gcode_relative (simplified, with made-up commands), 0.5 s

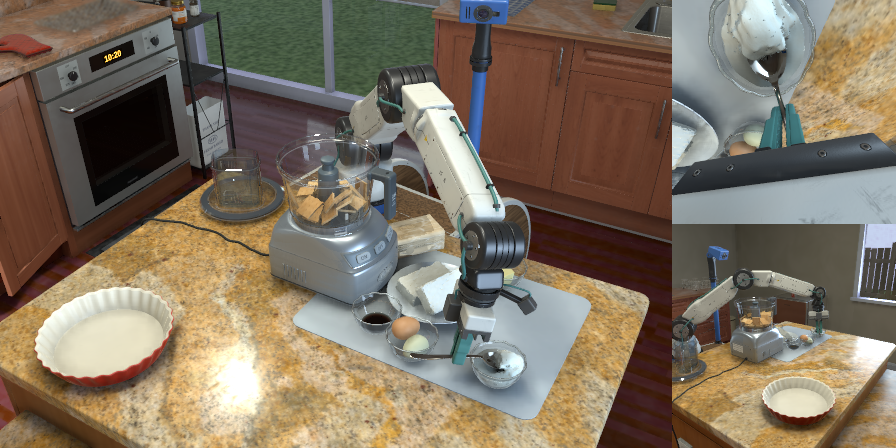R 721 574 980, 19 -8 -98, 74 67 9, 7. Camera 1534 1024 1858, -62 -56 -55, -65 76 -3

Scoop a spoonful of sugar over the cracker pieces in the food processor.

G91 G1 X4.4 Y-4.5 Z3.6 A11.9 B10.5 C1.2 S0.0
